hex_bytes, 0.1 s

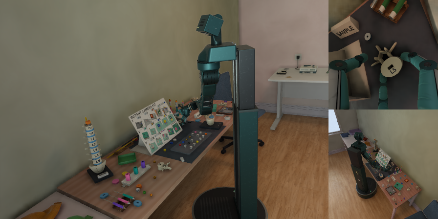R 24 816 1928, -54 84 8, 84 53 11, 71, tips 0 -50 152, 48 28 152, -22 13 152. Base. Camera 841, -4 33 94, 99 12 0

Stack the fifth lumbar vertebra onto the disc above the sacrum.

8008008008008008008828008008007D67EE80081F7EE800800800800
